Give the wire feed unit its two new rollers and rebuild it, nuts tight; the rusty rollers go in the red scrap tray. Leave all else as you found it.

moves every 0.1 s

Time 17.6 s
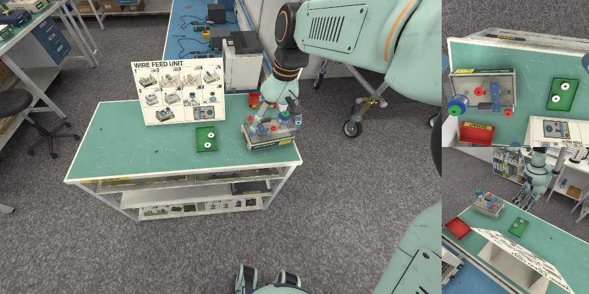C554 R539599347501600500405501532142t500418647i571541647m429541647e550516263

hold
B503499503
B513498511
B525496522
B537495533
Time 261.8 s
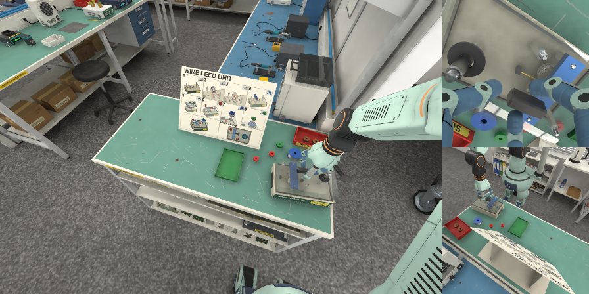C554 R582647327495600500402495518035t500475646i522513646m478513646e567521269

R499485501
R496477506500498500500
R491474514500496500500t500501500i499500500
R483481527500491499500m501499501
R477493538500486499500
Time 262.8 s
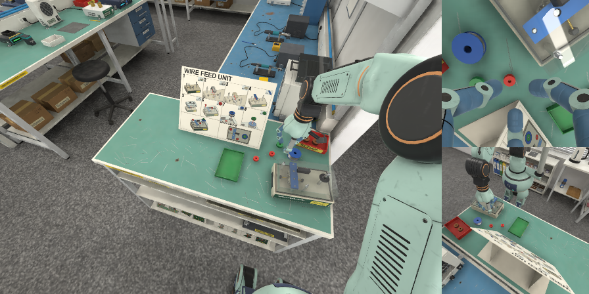C554 R565643355498600499403498478033t500476647i521513647m479512647e560532284

R485538525502482499500
R490537517502482499500
R495533509501484499500
R498523504501489499500
R499513501501494500500
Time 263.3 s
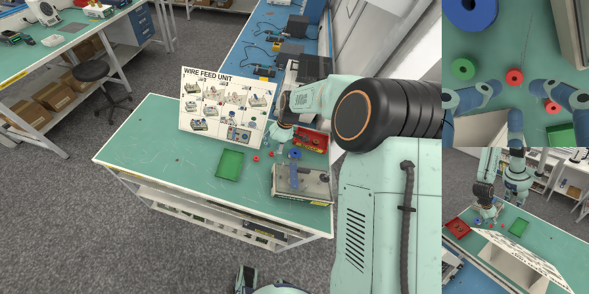C554 R560661363500600500413500450033t500476647i521513647m479512647e557545295

R500507499501497500500
R501504500
R500501500500500500500
hold
hold
hold
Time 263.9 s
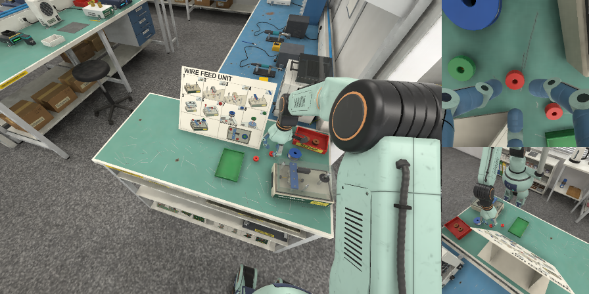C554 R560663363500600500415500448033t500476647i521513647m479512647e557546295

R501503500
R502506500
R501510500
R501513500
R500514500
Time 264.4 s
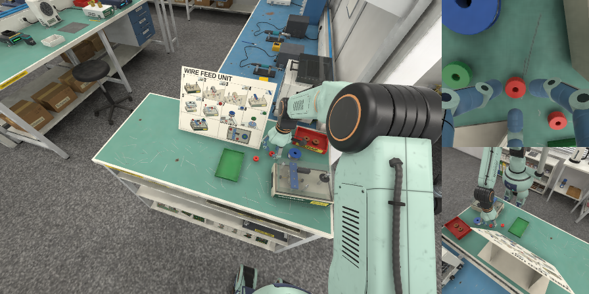C554 R561668363500600500415500448033t500476647i521513647m479512647e558548297

R500513500
R500510500
R500507500
R500504500
R500501500
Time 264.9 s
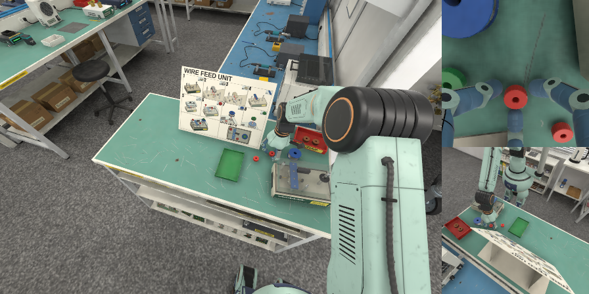C554 R561672363500600500415500448033t500476647i521513647m479512647e558551299

hold
Rt500505500i496497500m505497499
hold
Rt500505500i496497500m505497500
Rt500505500i495497500m504498500
Rt500505500m504498500
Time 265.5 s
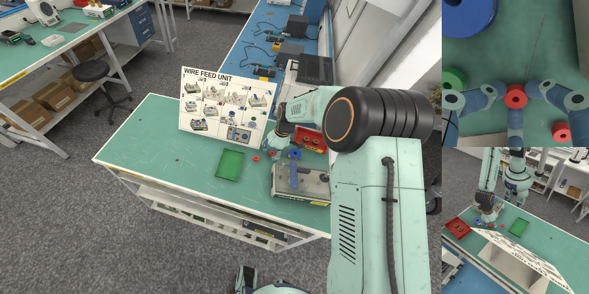C554 R561672363500600500415500448022t500481647i517510647m484509647e558551299

Rt500501499i499499499m502499499
Rt500505497i493496496m508496496
Rt500510494i487492492m514492492
Rt500513493i483491490m517490490
R500497500t500513494i484491491m516491491
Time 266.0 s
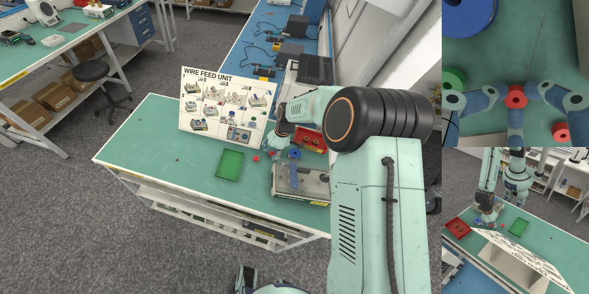C554 R561672363500600500415500448019t500483646i516509646m485509646e558551299

R500494500t500512495
R500490500
R500489500
R500491500
R500495500
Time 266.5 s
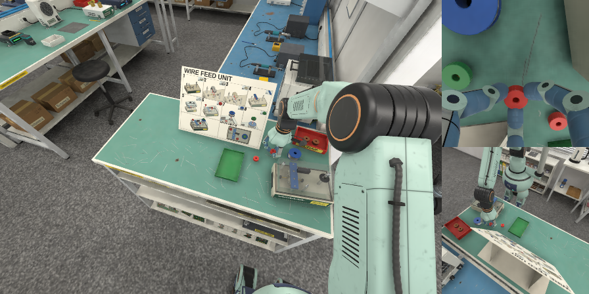C554 R561667363500600500415500448019t500483646i515509646m485509646e558548297

hold
hold
R500492499500497500500
R500483499500493500500
R500473496500488500500
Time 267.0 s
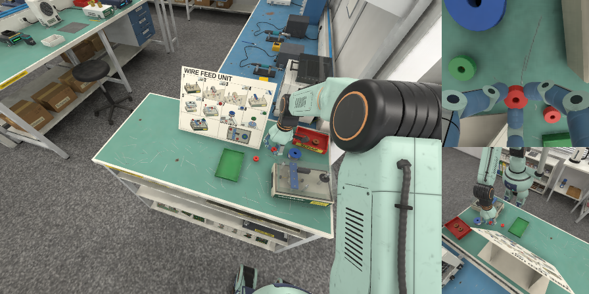C554 R561662363500600500419500441019t500483646i515509646m485509646e558546295

R501465492500484500500
R502460485500482500500
R502459477500481500500
R503464469500481500500
R503473462499482500500
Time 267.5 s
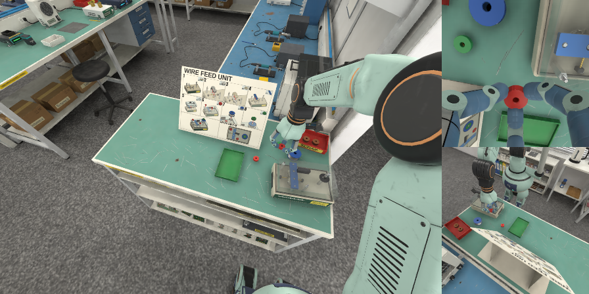C554 R562641351499600501444500417019t500483646i515509646m485509646e558529281

R503486462499482500500
R503496467499483499500
R503502478499488499500
R502505490500493500500
R501505496
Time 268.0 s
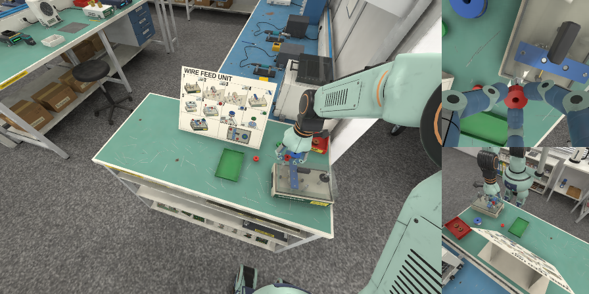C554 R563640338500600501465501406019t500483646i515509646m485509646e558521271

R500503498499499500500
R500501499499500500500
hold
hold
R499501501
R499502501
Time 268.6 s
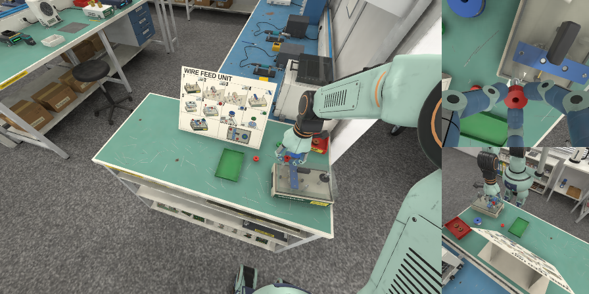C554 R563641338500600500465500406019t500483646i515509646m485509646e558522272

R499502500
R500503500
R500504500
R500504500
R500504500
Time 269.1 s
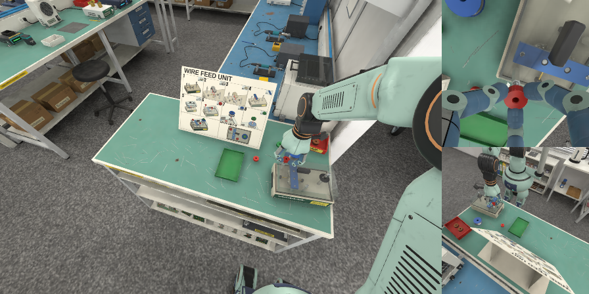C554 R563643338500600500465500406019t500483646i515509646m485509646e558522273

R500504500
R500504500i486490492
R500504500
R500504500
R500504500
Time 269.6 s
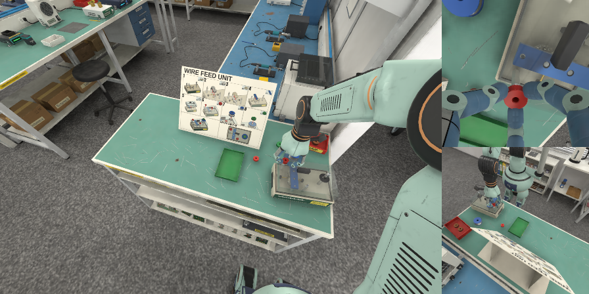C554 R563645338500600500465500406019t500483646i516508646m485509646e558523274

R500503500
hold
hold
R500502500500525500500
R501502500500550500500t500512494i485492492m515490491
R501502500500558500500
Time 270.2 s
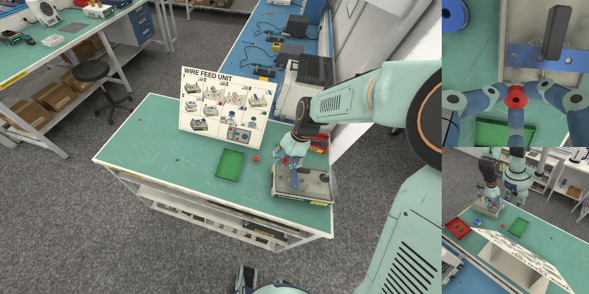C554 R563646338500600500434500425019t500483646i516508646m486509646e558523274

R500502500499559501500
R500502499499559501500
R500502499499559500500
R500502499499560500500
R500502499499560500500
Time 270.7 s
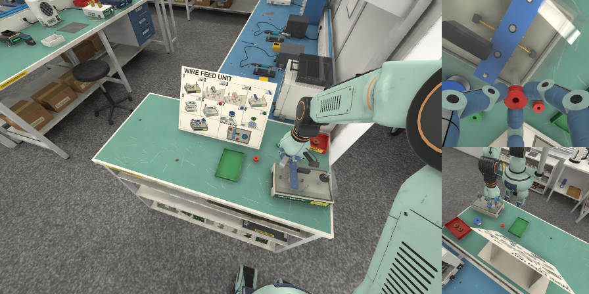C554 R563646338500600500403500526019t500483646i516509646m485508646e558523274

R499502499500560500500
R499502499500560501500
R499502499499559501500
R499502499499560501500
R499502499499560500500
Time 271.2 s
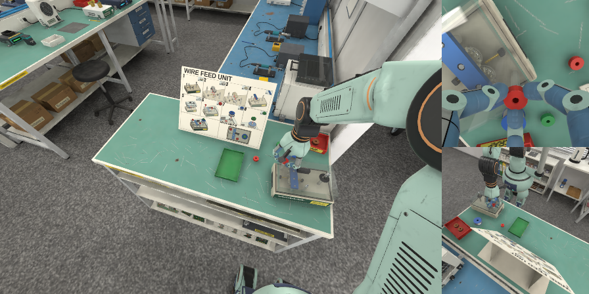C554 R563646338500600500482500598019t500483646i515509646m485508646e558523274

R499501500499559500500
R498502500500559501500
R498502500500559501500
R499501500500559501500
R499502501499560500500
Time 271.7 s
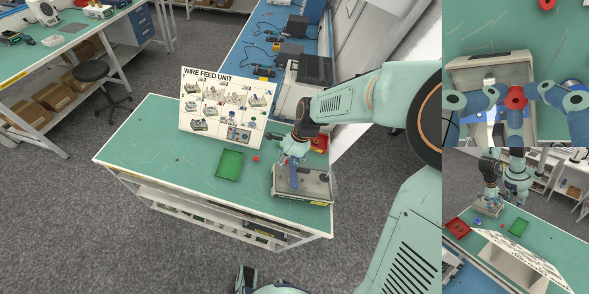C554 R563646338500600500580500559019t500483646i515509646m485508646e558523274

R499502501499559500500
R499501501500560500500
R499501501500559501500
R499502501500559501500
R499502501500556500500
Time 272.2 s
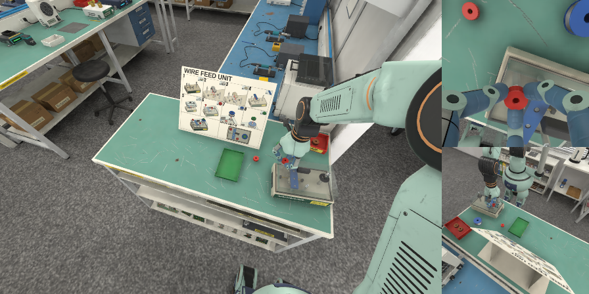C554 R562646338499600500589501454019t500483646i515509646m485509646e558524274

R500501501500551500500t500509496i489493495m512492494
R500500500500535500500t500503499i496498499m504497499
R500499500500512500500t500499500i501501500m499500500
R500498500500481500500t500497500i502502500m497502500
R500497500500455500500t500496499i503502499m496502499
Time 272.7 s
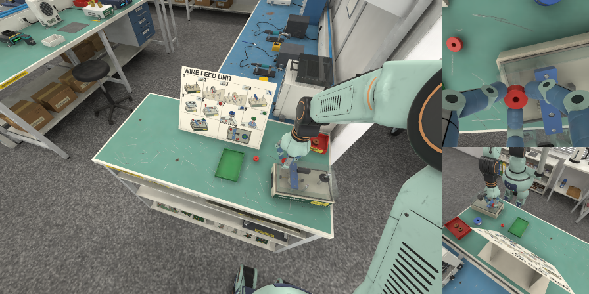C554 R563645338500600500566500425023t500481646i517510646m483509646e558523274

R500498500500443500500
R500499500500440500500t500498500m498501500
R500500500501441500500t500498501i502501501m498501501
R500500500501442500500t500498501m498501501
R500500500500441500500
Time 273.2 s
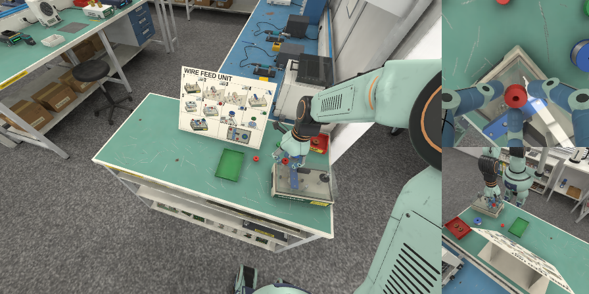C554 R563645338500600500597500524030t500477646i520512646m480511646e558523274

R500500500500441499500t500499500m499501500
R500500500501442500500t500499500i501500500
R500500500501441500500
R500500500500440500500
R500500500500441499500
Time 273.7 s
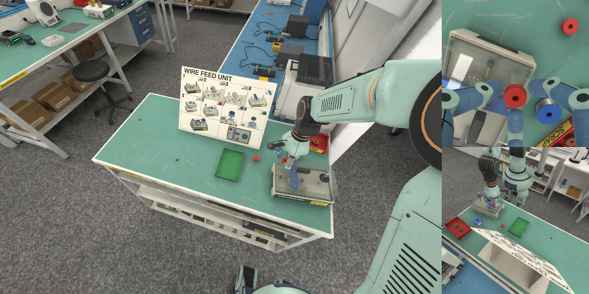C554 R563645338500600500520500598033t500476646i521512647m479512646e558523274

R500500500501442500500
R500500500500442500500
R500500500500440499500
R500500500501440499500
R500500500501442500500
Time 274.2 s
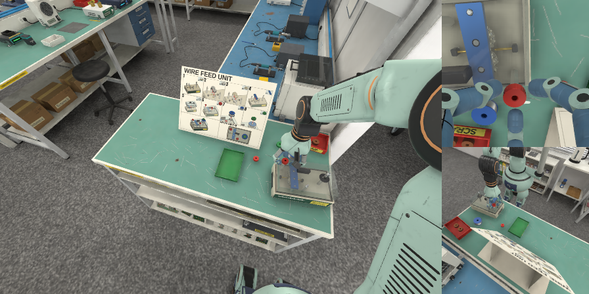C554 R563645338500600500421500561033t500476646i521512647m479512646e558523273

R500500500500441500500
R500500500500441499500
R500500500500441499500
R500501500500440500500
R500502500501441500500t500504500i496498500m504498500
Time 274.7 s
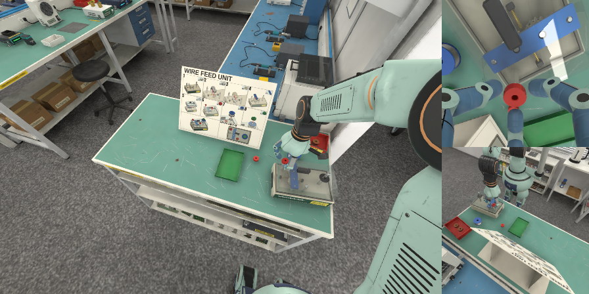C554 R563645338500600500410500456033t500476646i521512647m479512646e558523274

R500502500501441500500
R500501500500445500500t500504500i496498500m504498500
R500501500500465500500t500504500i496498500m504497500
Rt500504500i496498500m504497500
Rt500504500i496497500m504497500
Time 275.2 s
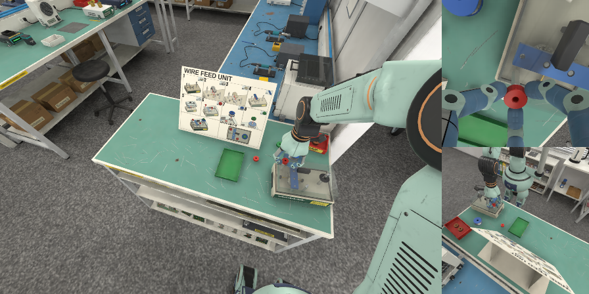C554 R563646338499600500465500406022t500481647i517510647m484509647e558523274

Rt500502499i497498499m503499499
R500500500500504500500t500507497i491495495m509495495
R500501500500525500500t500511494i485491491m515492491
R500501500500547500500t500513493i483490490m516491490
R500500500500556500500t500512494i484491491
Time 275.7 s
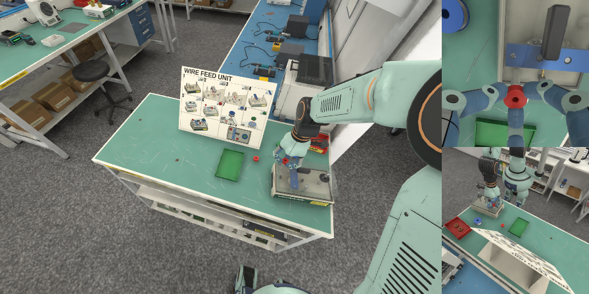C554 R563646338500600500433500425019t500482646i516508646m486509646e558523274

R500500500499558500500
R500500500499559500500i484492491m514490492
R500500500500559500500
R500499500500559501500
R500499500500559501500
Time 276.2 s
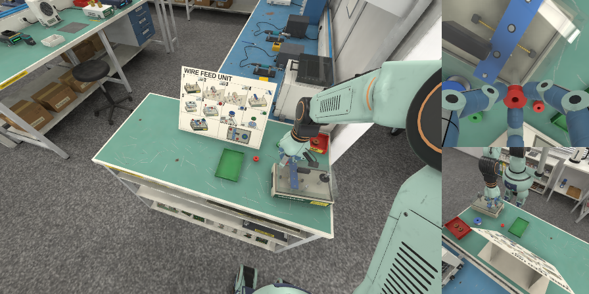C554 R563646338500600500403500526019t500482646i515509646m485508646e558523274

R500500500499560500500
R499500500499559500500
R499500500500559501500
R500500500500559501500
R500499500499559500500
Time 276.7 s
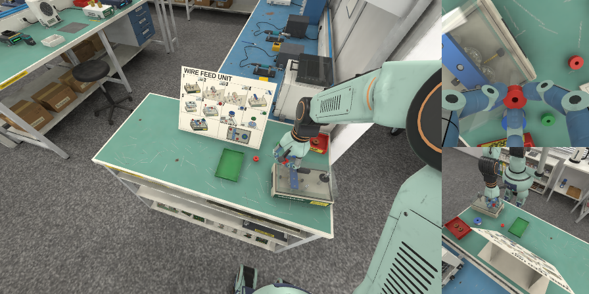C554 R563646338500600500482500598019t500482646i515509646m485508646e558524274

R499500500499558500500
R499500500500559500500
R499499500500560501500
R499500500500559501500
R499500500500559500500
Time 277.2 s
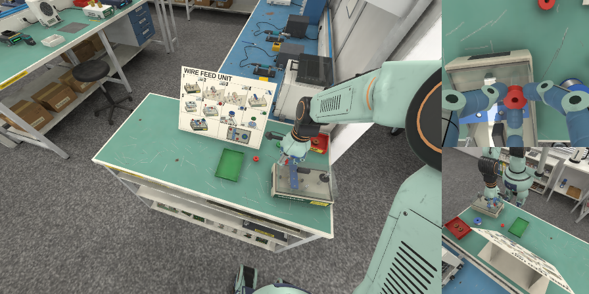C554 R563646338500600500581500559019t500482646i515509646m485508646e558524274

R499499500500558500500
R499500500500559500500
R499500500500559500500
R499499500500559501500
R499500500500556501500
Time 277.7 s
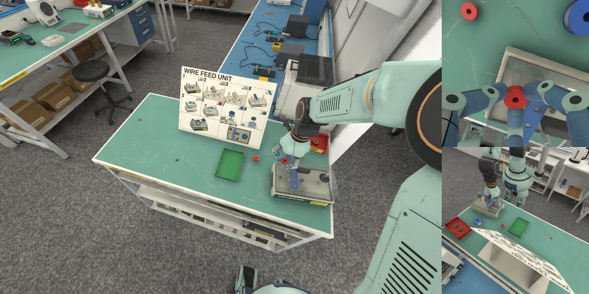C554 R563646338500600500589500454019t500483646i515509646m485509646e558523274

R500500500500550500500t500509496i489493494m512493493
R500499500500532500500t500503499i496498498m504497498
R499499500500511500500t500499500i501501500m499501500
R500498500500481500500t500497500i502502500m497501500
R500497500500454500500t500495500i503503500m495502500
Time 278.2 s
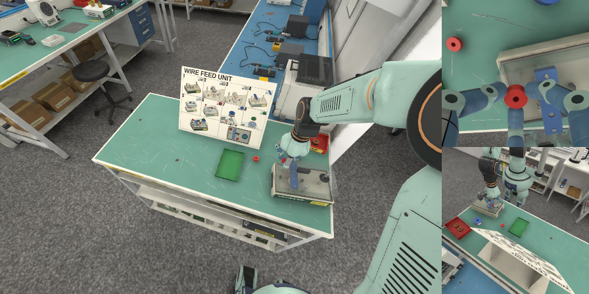C554 R563645338500600500566500425023t500481646i517511646m484510647e558523274

R500498500500444500500
R500500500501442500500t500498500i502501500
R500500500501441500500t500499500i502500500m498501500
R500500500500442499500t500499500
R500500500500442499500m499501500
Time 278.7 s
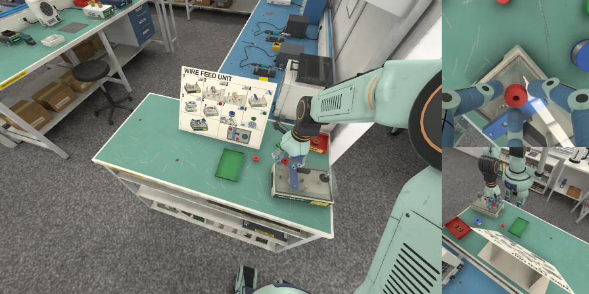C554 R563645338500600500597500524031t500477646i520512646m480511646e558523274

R500500500500441500500
R500500500500442500500t500499500
R500500500501441500500
R500500500501441500500
R500500500500441500500
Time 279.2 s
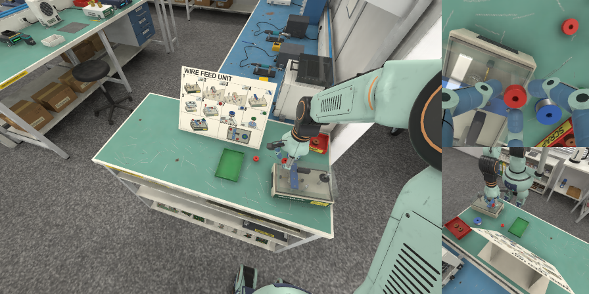C554 R562645338500600501531500595032t500476646i521512646m479512646e558523274

R500500500500442500500
R500500501500441500500
R500500500501440499500
R500500500501441499500
R500500500500441500500
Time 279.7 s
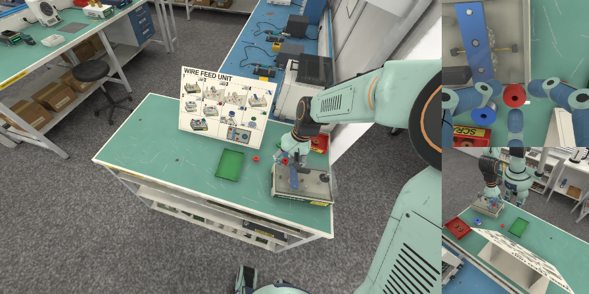C554 R563645338500600501421500561032t500476646i521512646m479512646e558523274

R500500500500441500500
R500500500501441499500
R500500500501441499500
R500501500500442500500
R500502500500441500500t500504500i496498500m504498500
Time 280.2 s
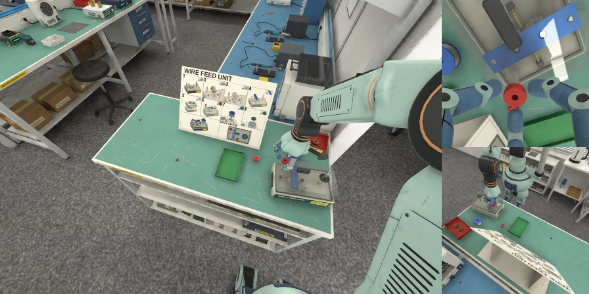C554 R563645338500600500410500456032t500476646i521512646m479512646e558523274

R500502500501441499500
R500501500501446499500t500504500i496498500m504498500
R500500500500466500500t500504500i496498500m504497500
Rt500504500i496497500m504497500
Rt500504500i500499500m504497500
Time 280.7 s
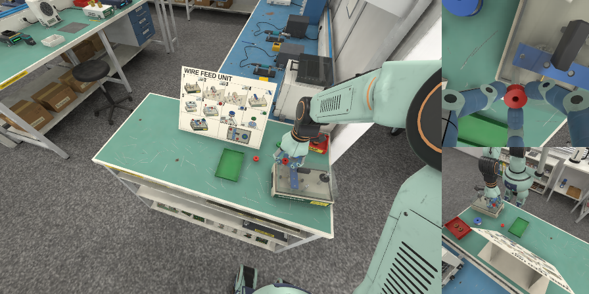C554 R563646338500600500465500406022t500481647i516510647m484509647e558523274

R500501500500500500500t500501499i497498498m503499498
Rt500506497i491494495m509495495
R500501500500504500500t500509495i487492493m512493493
R500500500500525500500t500509496m511494494
R500500500500547500500
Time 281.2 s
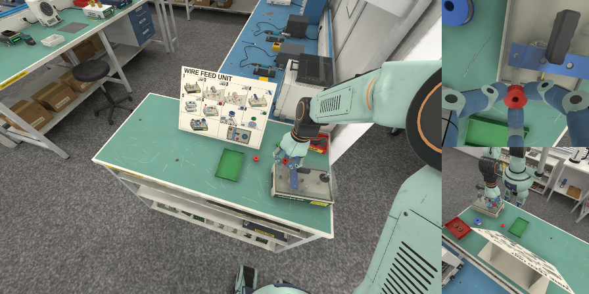C554 R563646338500600500442500419019t500482646i516509646m486509646e558523274

R500500500500557500500m511493494
R500500500499559500500t500510496i486492493m512492494
R500500500499559501500t500511495i484492492m514491492
R500500500500558501500t500512495
R500500500500559500500
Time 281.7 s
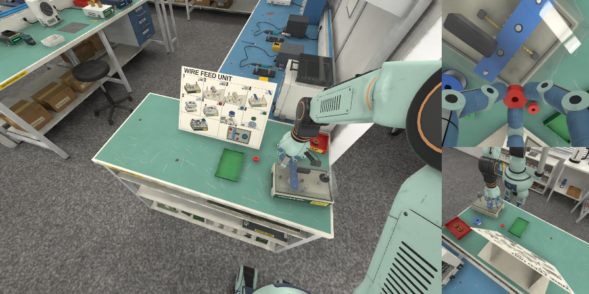C554 R563646338500600500401500517019t500482646i515509646m486508646e558523274

R500500500499559500500
R500500500499558501500
R500500499500559501500
R499500499500558500500
R499500500499559500500
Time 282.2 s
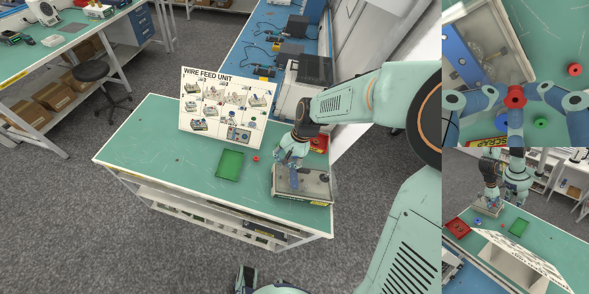C554 R563646338500600500460500592019t500482646i515509646m485509646e558523274

R499500500499559501500
R499500500500559501500
R499500500500559500500
R499500500500559500500
R499500500500559500500
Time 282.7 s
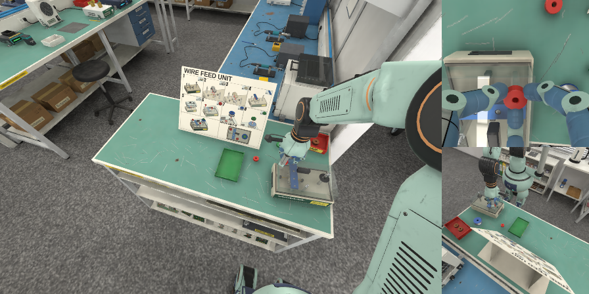C554 R563646338500600500574500568019t500483646i514510646m485509646e558524274

R499500500500559501500i485490491m516491491
R499500500500559501500
R500500500499559500500
R499500501499559500500
R499500501500558500500
